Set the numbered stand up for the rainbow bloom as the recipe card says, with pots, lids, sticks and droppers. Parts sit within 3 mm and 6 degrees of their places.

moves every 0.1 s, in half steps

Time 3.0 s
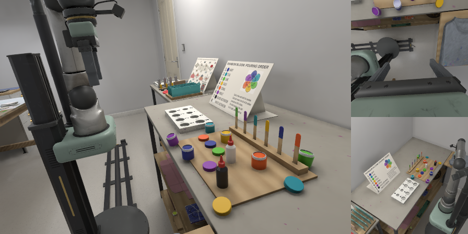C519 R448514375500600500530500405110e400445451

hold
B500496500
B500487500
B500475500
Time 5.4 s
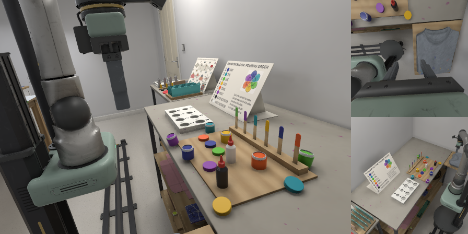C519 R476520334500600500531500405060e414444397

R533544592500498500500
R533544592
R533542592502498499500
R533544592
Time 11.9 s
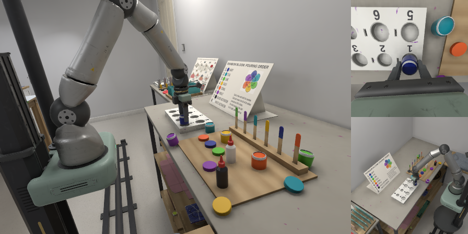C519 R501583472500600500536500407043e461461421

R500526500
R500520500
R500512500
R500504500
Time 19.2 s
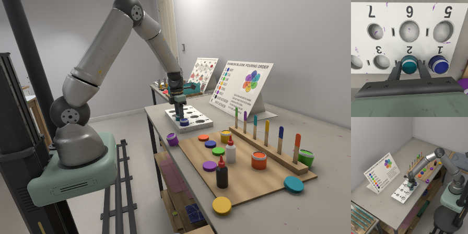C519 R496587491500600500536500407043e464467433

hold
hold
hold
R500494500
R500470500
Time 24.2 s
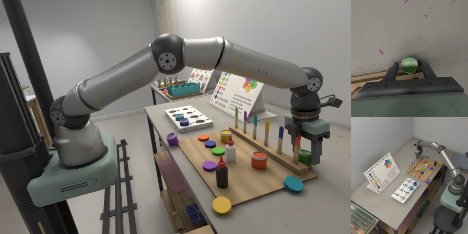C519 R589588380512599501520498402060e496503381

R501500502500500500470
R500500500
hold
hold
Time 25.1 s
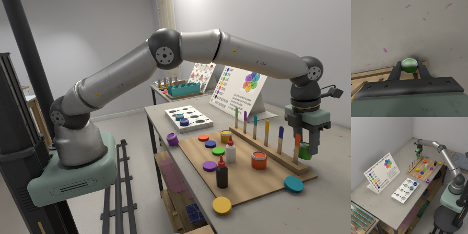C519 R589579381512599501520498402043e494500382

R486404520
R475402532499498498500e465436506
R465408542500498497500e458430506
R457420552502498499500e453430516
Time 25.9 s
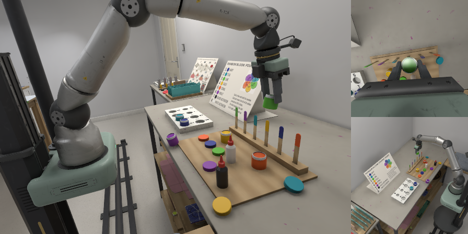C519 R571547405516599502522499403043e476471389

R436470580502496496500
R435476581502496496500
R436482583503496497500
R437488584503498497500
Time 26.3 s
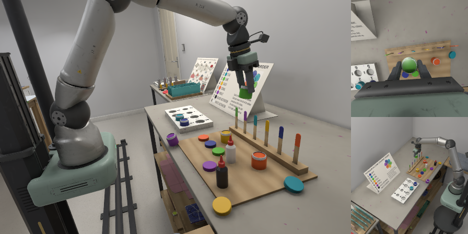C519 R557542423519598504525499403043e463460396

R436492583502498496500
R435494584502496496500
R435498584502496496500
R435500584503496497500
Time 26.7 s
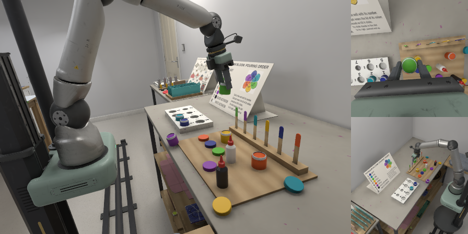C519 R543541442522597506527500404043e453454402

R435502584503496497500
R435502584502496496500e471486519
R435502584
R435502584502498496500
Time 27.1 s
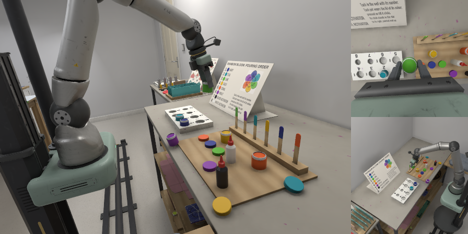C519 R529542460524597507529500404043e446451407

R435504584502496496500
R435506584502496496500
R436510583502496496500
R436516583
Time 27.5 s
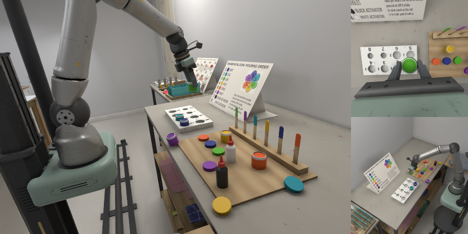C519 R514544479528596509532500405043e442450413

R438522581503498497500
R439530580502496496500
R438538578502496496500
R443552575502496496500
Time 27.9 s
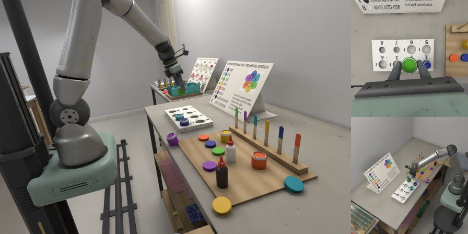C519 R501551497530595511534500406043e442451421

R448562565
R455574556503498497500
R463582547e524530553
R475584532502498499500e525532552
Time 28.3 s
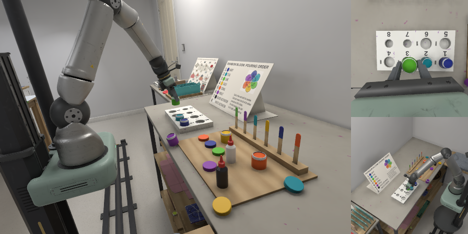C519 R492568508531594512535500406043e447457433

R484580519e519530547
R492562509e512524537
R497540503e507516523
R500520500e505508512
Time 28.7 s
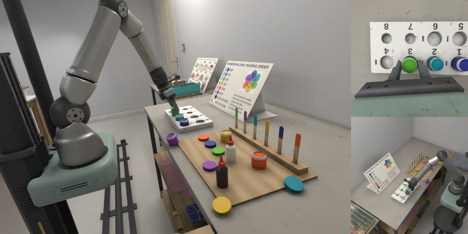C519 R491580510532594513536500407043e450462441

Re501502504
R500500500
hold
R500500500499500498500
hold
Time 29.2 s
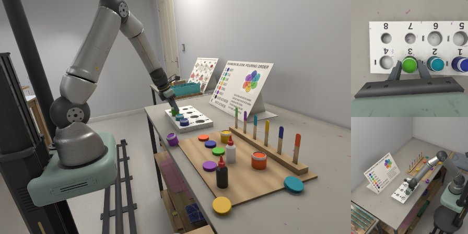C519 R491581510532594512536500407043e450462442

hold
hold
R500510500
R500520497
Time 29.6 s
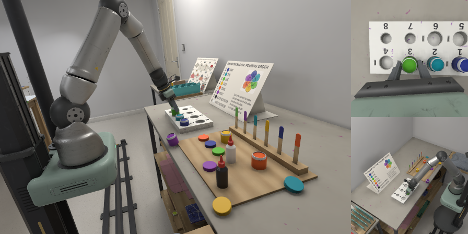C519 R491581510532594512536500407043e450463442

R500526497
R502524499
R499516498
hold
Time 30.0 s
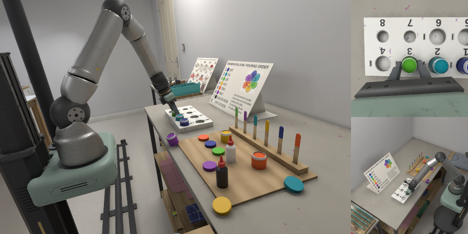C519 R491586510532594513536500407043e450464445

hold
R499502498498500501513
hold
hold
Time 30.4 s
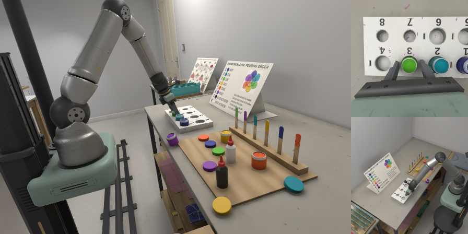C519 R491586510532594512536500407056e451465445

hold
R500494500
R503468497
R508440491501500502504
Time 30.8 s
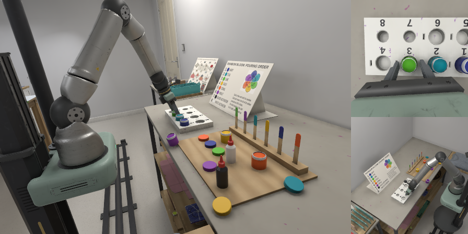C519 R491583510532594512536500407056e450463443

R521430466500500503500
R538440439498500507500
R550464419496500511500e518482428
R557488410496500511500e526492434
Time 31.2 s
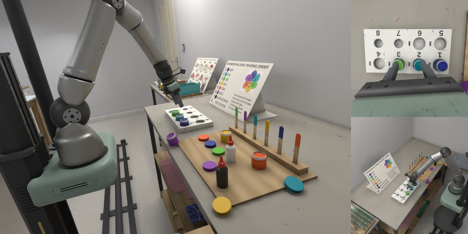C519 R498571498528596511536500407060e451457429

R559500406495500510500e528496443
R558504407493500511500e527500446
R558506407495500512500
R559506406496500511500
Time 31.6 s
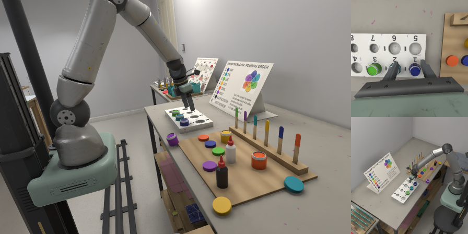C519 R511571477519598508536500407060e456457417

R558504404496500511500
R558506407496500511500
R558506407495500510500
R558504407495500510500
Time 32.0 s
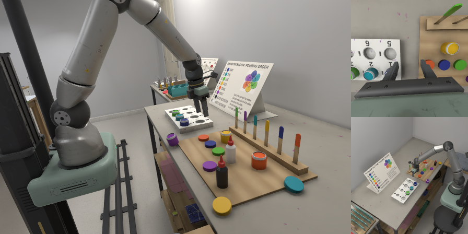C519 R523573456511599505536500407060e462460406

R558504407496502511500
R558506407496502511500e535524455
R553508414495500510500e535526458
R548510423494500508500
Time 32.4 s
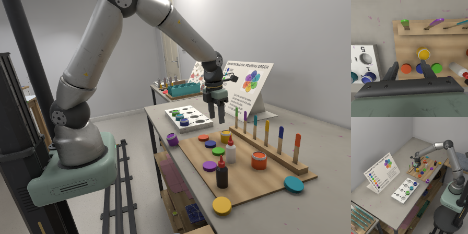C519 R535574436503600502536501407060e469464396

R535512445497500505500
R521514466498500504500
R510510484
hold
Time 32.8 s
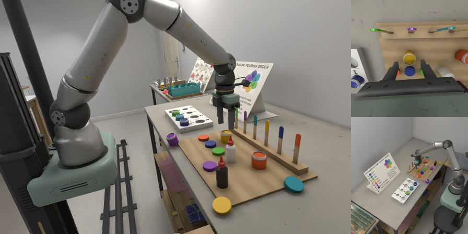C519 R541576427500600500536500407060e473468393

hold
hold
hold
R500526500
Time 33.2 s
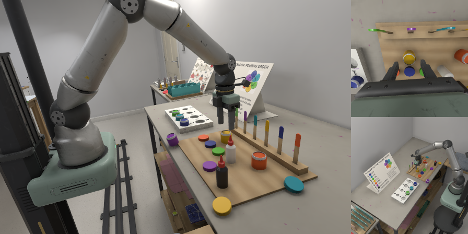C519 R541577427500600500536500407060e473468393

R500550500
R501550502
R500536503
R500524500
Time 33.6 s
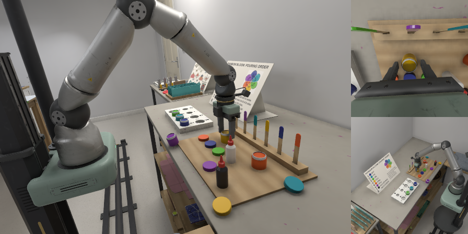C519 R541587427500600500536500407060e477472393

R500516500
hold
hold
R500500500500500500470
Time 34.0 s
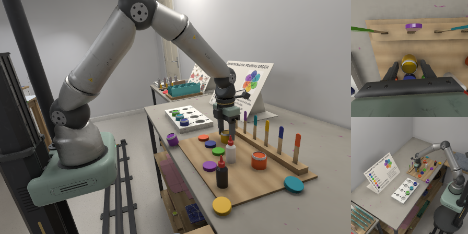C519 R541588427500600500536500407060e478473394

hold
hold
hold
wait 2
R495470507
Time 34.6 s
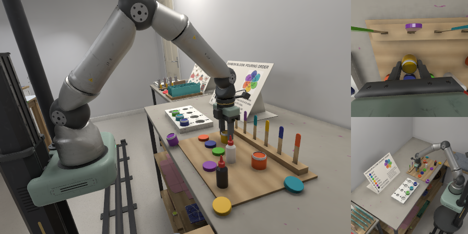C519 R540588427500600500536500407043e478473394

R490440516
R475436542
R461450569e469472526
R453466587e476480533
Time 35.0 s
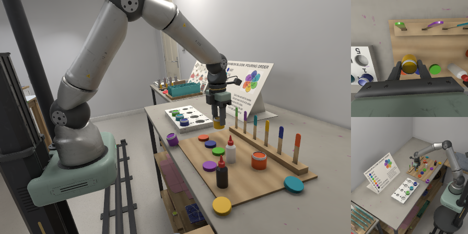C519 R534575439500600500536500407043e472466397

R448482591e484486540
R446494595
R448498593
R448498593
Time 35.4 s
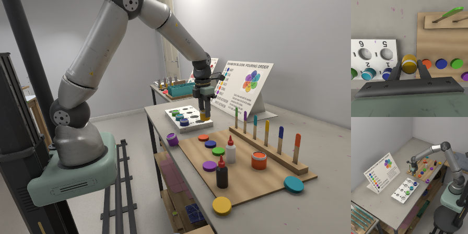C519 R523573459500600500536500407043e469464407

R448498593
R446498595
R446498595
R446498595e497508547
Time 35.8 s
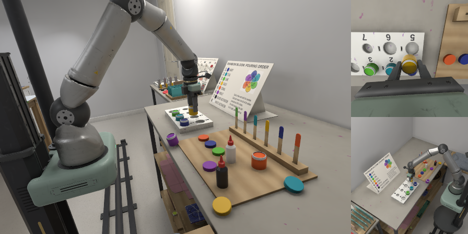C519 R512573480500600500536500407043e467464418

R447498592e497512547
R447498592e496514551
R446498595
R448498593
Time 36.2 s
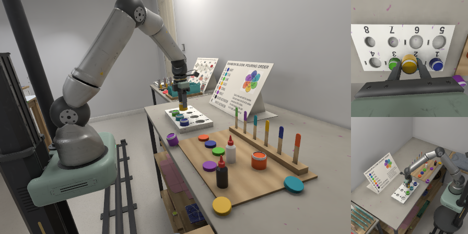C519 R500573501500600500536500407043e466468430

R448498593
R448500593
R448504591
R455520580
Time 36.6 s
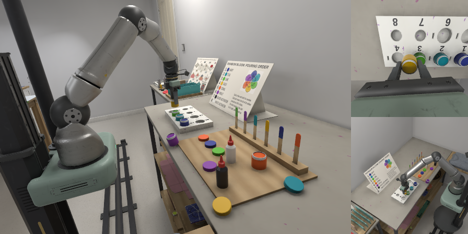C519 R489573521500600500536500407043e464473443

R463534565
R478538539
R492534515e509520516
R498520504e510512505
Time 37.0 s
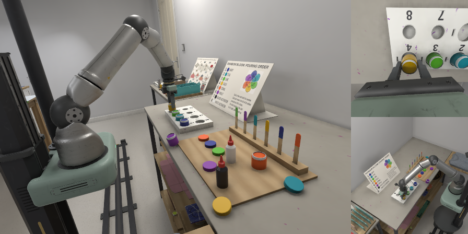C519 R485581529500600500536500407043e464479452

hold
hold
hold
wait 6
R502508499
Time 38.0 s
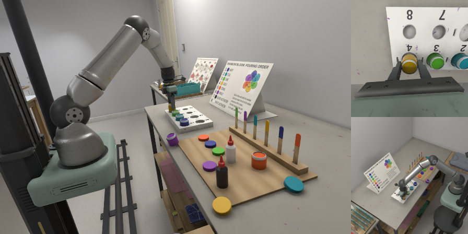C519 R485581529500600500536500407043e465480452

R502514499
R501518502
R500520500
R500520500
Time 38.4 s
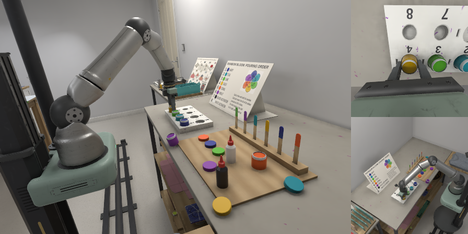C519 R485585529500600500536500407043e466481453

R500516500
R500508500
hold
hold
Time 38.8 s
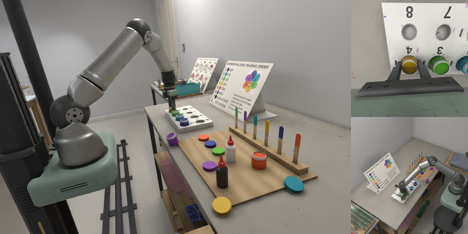C519 R485587529500600500536500407043e466482453

R500504500500500500513
hold
hold
hold
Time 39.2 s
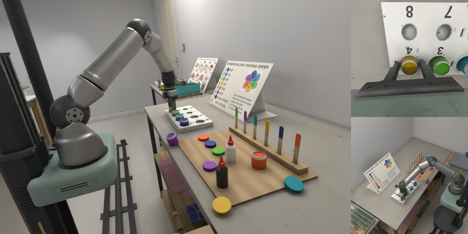C519 R485588529500600500536500407056e466482454

R502482499
R502454496
R509434479500500500504
R523432452
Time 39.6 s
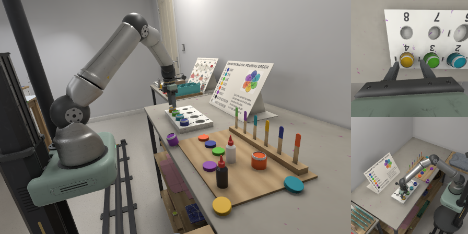C519 R487577526500600500536500407060e464478450

R536448428
R543470414
R545490407e509470433
R548498405e510476434
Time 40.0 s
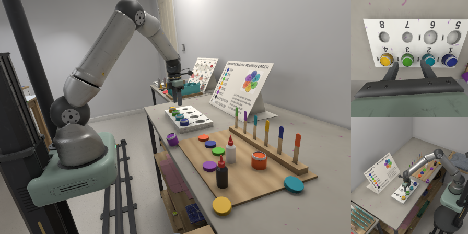C519 R496572506500600500536500407060e464469436

R548502402e507478440
R545502405e504480442
R546502406
R548502405
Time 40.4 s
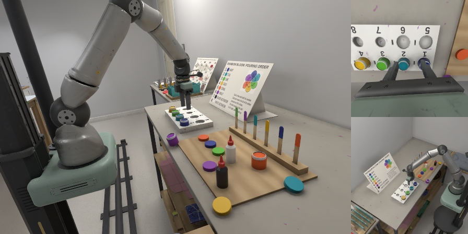C519 R506572485500600500536500407060e465464423

R547502403
R547502403
R548502405
R548502405
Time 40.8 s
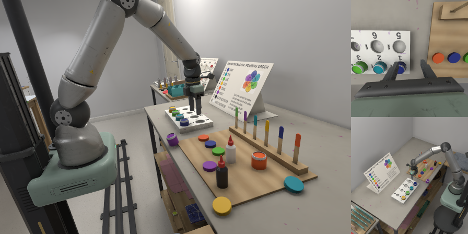C519 R516572464500600500536500407060e465462412

R547502403e504498449
R547502403e507500450
R548502405e505502454
R546502406e505506456
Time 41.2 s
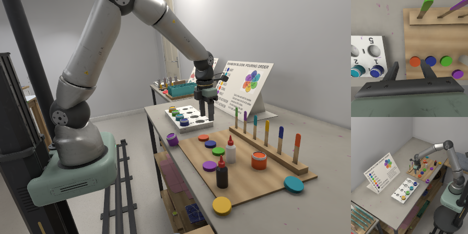C519 R526573442500600500536500407060e466462401

R545502405e508508457
R547502403
R548502405
R548504405
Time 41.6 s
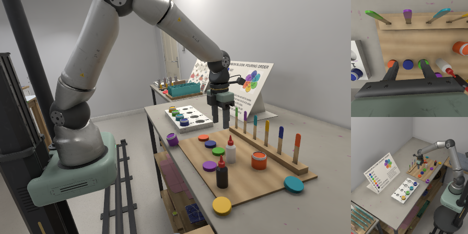C519 R536573421500600500536500407060e467464391

R548502405
R547502403
R547502403
R546504406e517526455
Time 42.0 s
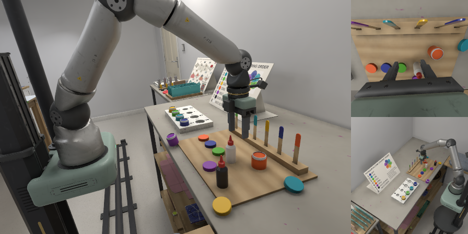C519 R546574400500600500536500407060e470468382

R545504410e517530455
R541506416
R533510433
R522512458
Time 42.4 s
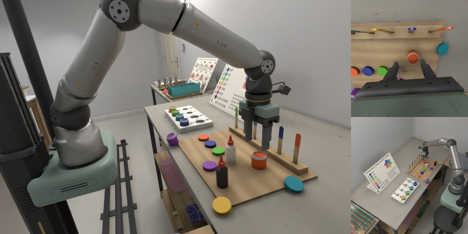C519 R554575383500600500536501407060e474474374

R512512477
hold
hold
R500500500
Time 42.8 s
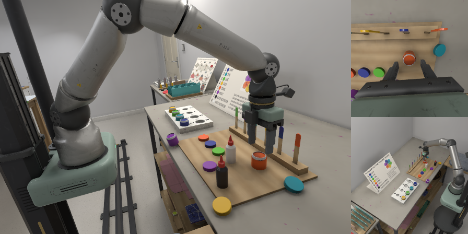C519 R555577381500600500536500407060e475476373

hold
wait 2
R498524501
R498546501
R498548501
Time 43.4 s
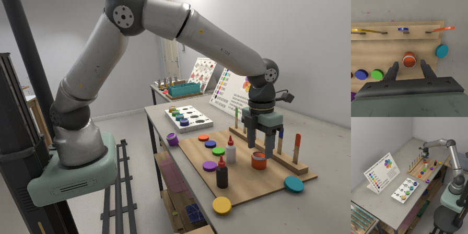C519 R555582381500600500536500407060e477478372

R497536500
R497524500
R500516500
hold
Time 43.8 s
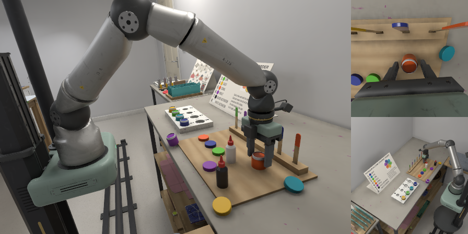C519 R554588381500600500536500407060e479480372

hold
R500498500500500500470
hold
hold
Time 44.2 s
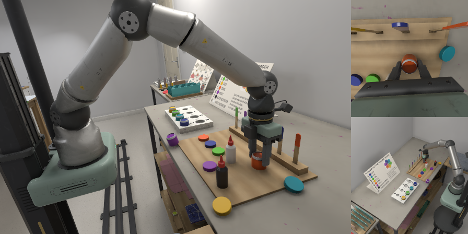C519 R554588381500600500536500407043e479480372

hold
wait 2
R493480519
R485464541
R474468569
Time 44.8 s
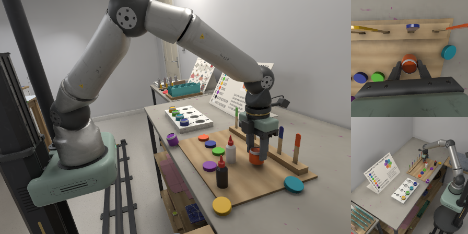C519 R553584386500600500536500407043e477477374

R467484591
R462490600e489474540
R460494602e491478539
R462496600
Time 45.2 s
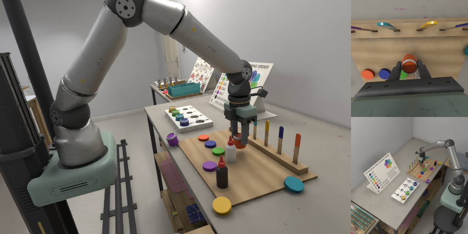C519 R545581407500600500536500407043e475471383

R461496603
R463496602
R462498600
R462496600
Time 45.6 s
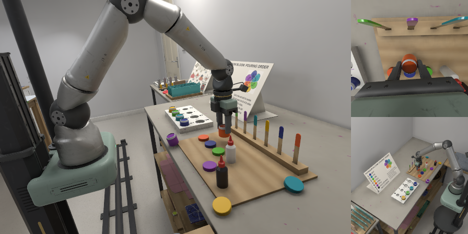C519 R537581429500600500536500407043e473468395

R462496600
R463496602e499500545
R463496602e499502545
R462496600e497502549
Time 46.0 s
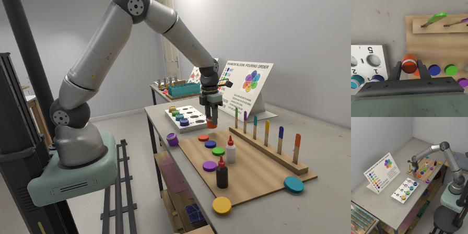C519 R529580452500600500536500407043e473468406

R462496600e498504551
R465498595e500508550
R470502583e502510546
R478508558e504510533
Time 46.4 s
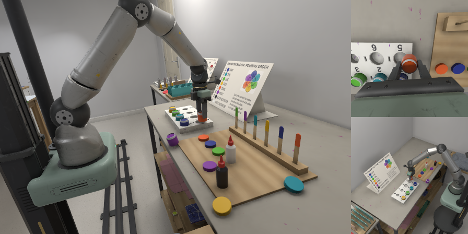C519 R522580472500600500536500407043e473469417

R486512536
R493510516
hold
hold
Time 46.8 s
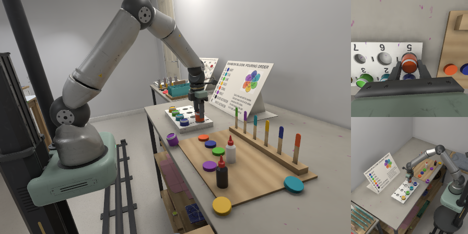C519 R520581477500600500536500407043e474470420

hold
hold
R500510503
R500522503
R501528502
